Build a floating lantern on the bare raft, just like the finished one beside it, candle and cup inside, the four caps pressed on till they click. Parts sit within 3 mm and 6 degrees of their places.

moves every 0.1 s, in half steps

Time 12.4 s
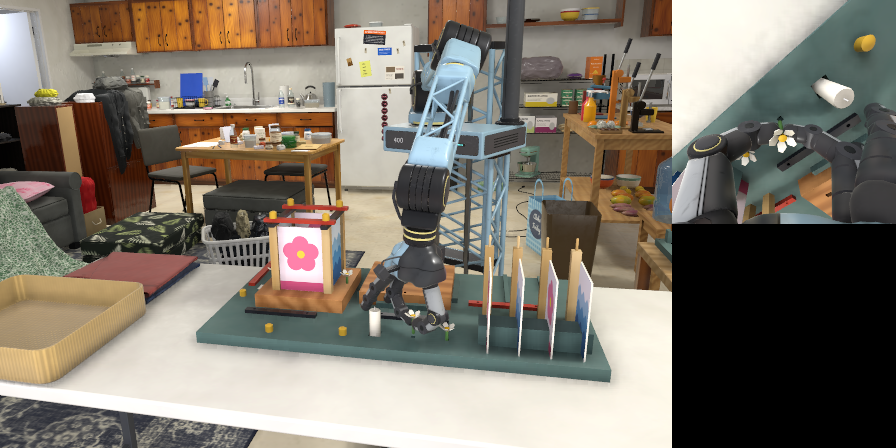C516 R532623499495600508443490582001t500484657i530608669m500508659r470607670e570496588

R500484500i500492505r500492505
R500490500i500492504r500492504
hold
hold
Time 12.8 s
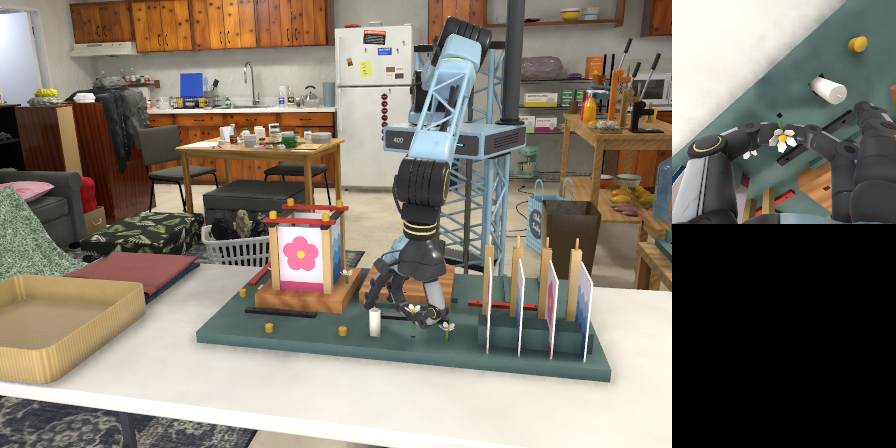C516 R532621499495600508443490582001t500484657i530598675m500508660r470597675e570494588

Ri500496502r500496501
hold
R498498501
R499492506
R499486516
R500482537501502502500
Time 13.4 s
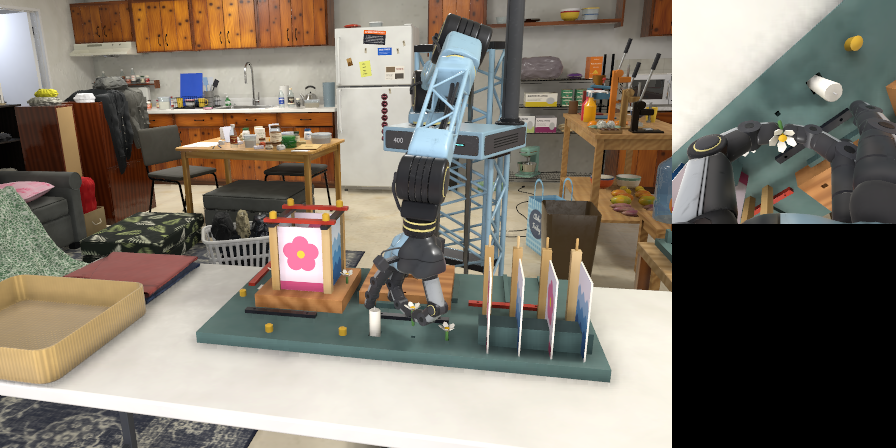C516 R532619501495600508443490582001t500484657i530595677m500508660r470594676e570492589

R499482557501506502500
R500482579501506502500
R497484596501508502500
R498490603504508502500
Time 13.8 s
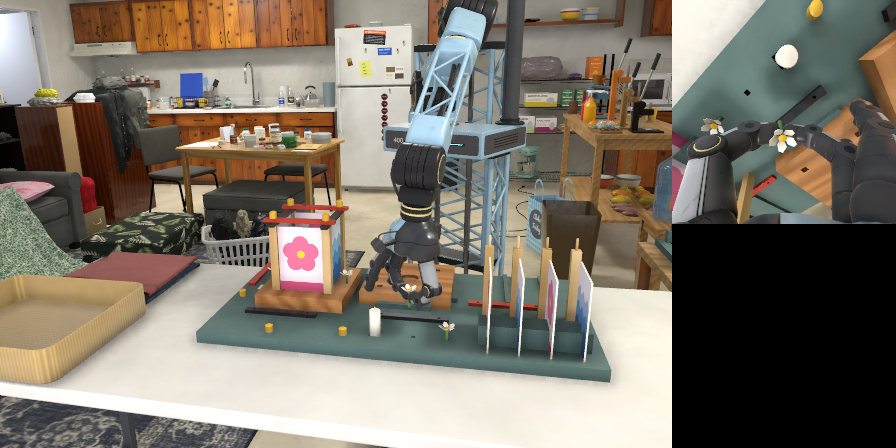C516 R532616514494599509446490584001t500484657i530594677m500508660r470594676e575476594

R500494599504508502500
R500498582504506502500
R498498563503504500500
R498500538503502500500
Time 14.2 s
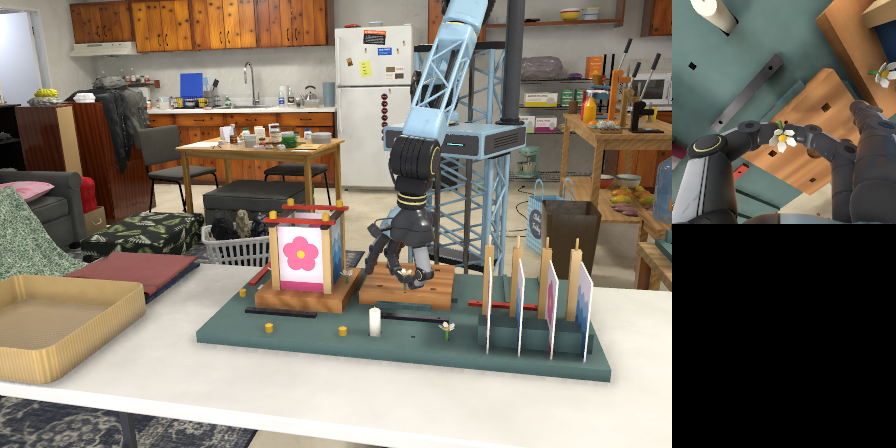C516 R532615535494599510451488587001t500484657i530594677m500508660r470594676e577465599

R498500518
hold
hold
hold
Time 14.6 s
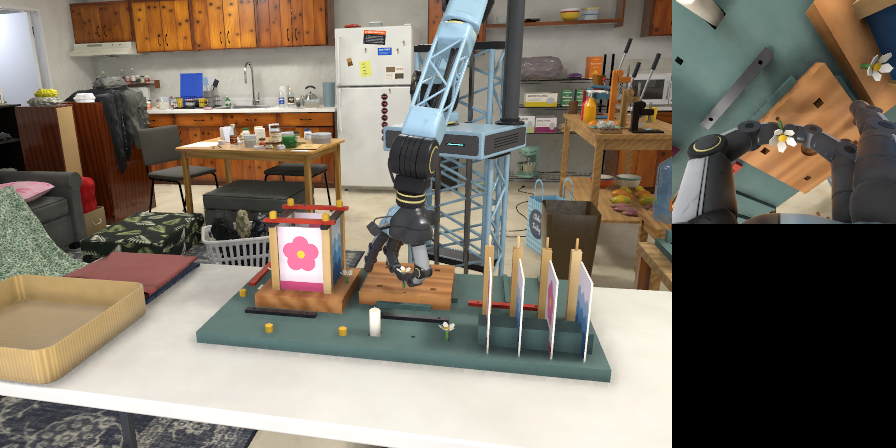C516 R532615537493599511452487587001t500484657i530594677m500508660r470594676e577464600

R502506499
R503510498
R503510500
R500506500
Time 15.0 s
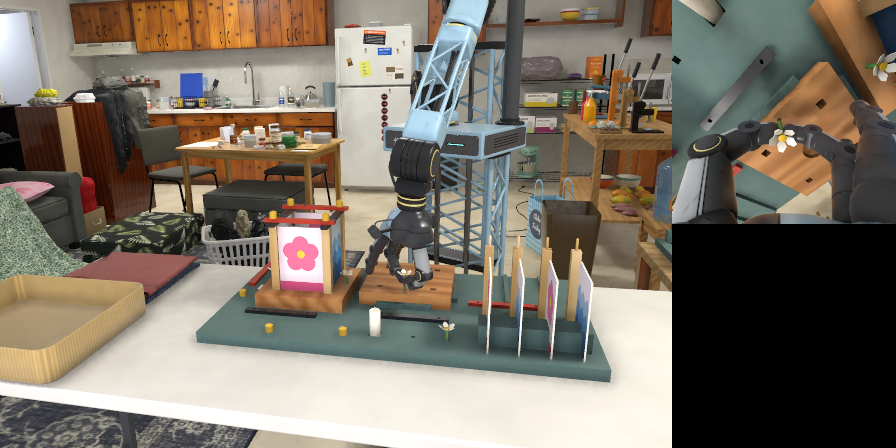C516 R533617537493599511452487587001t500484657i530594677m500508660r470594676e578465599

R500502500
hold
hold
hold
R500506500499502498500
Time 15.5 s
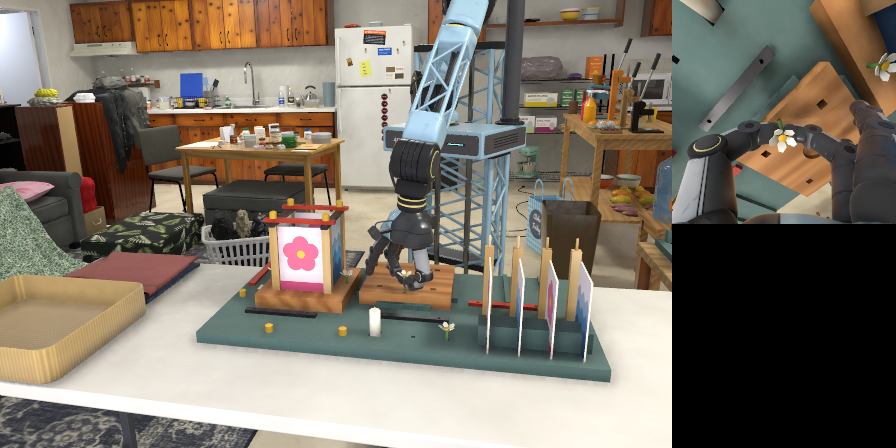C516 R533617537494599511452487587001t500484657i530594677m500508660r470594676e578465599

R500510500
R498510501
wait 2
R500500500
hold
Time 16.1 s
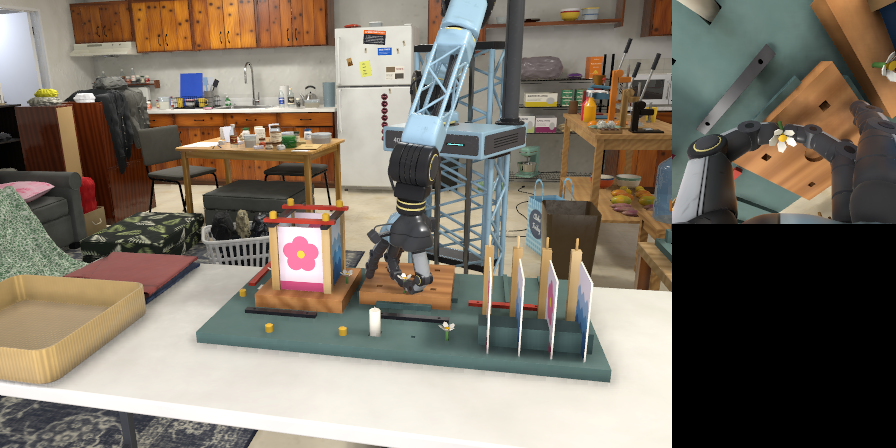C516 R533619537494599511452488587001t500484657i530594677m500508660r470594676e577466598

hold
R498504501
R498508501
R500508500
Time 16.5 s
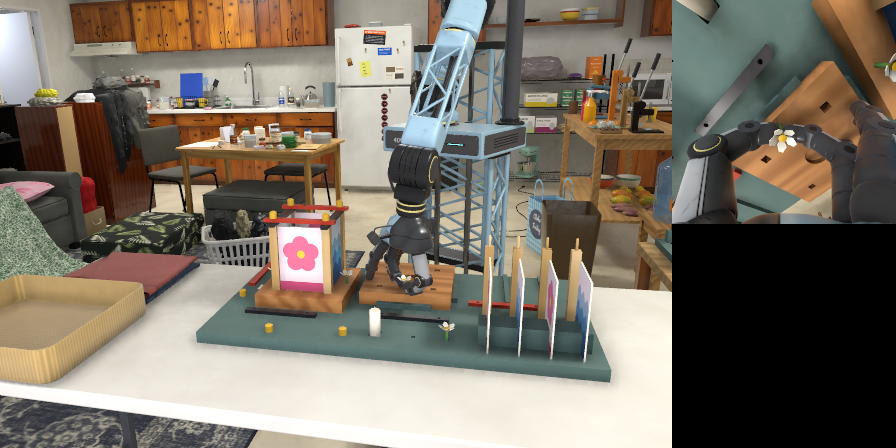C516 R533620537494599511452488587001t500484657i530594677m500508660r470594676e577467598

Rt500503499m500494497
Rt500501500m500498499
Rt500499500m500501500
hold
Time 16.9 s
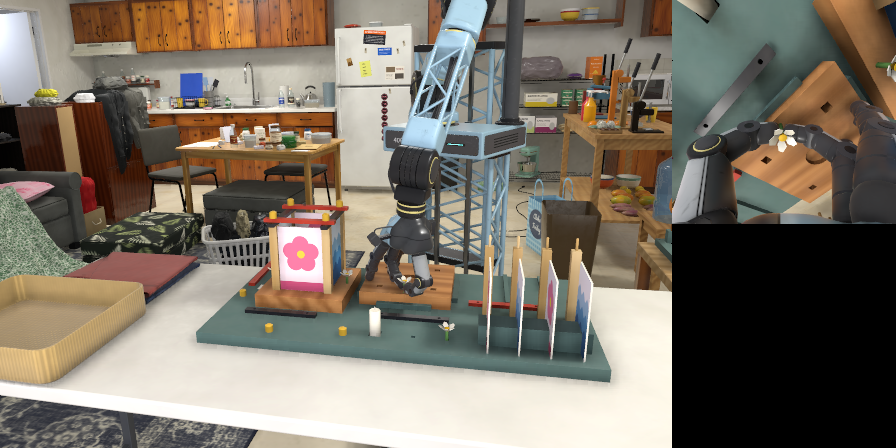C516 R533620537494599511452488587003t500483658i530595677m500509660r470594676e577467598

Rt500499500m500501500
Rt500499500
Rt500497499i500502499m500503499r500502499
Rt500492500i500509496m500510499r500511495
Rt500490501i500522487m500513500r500520489
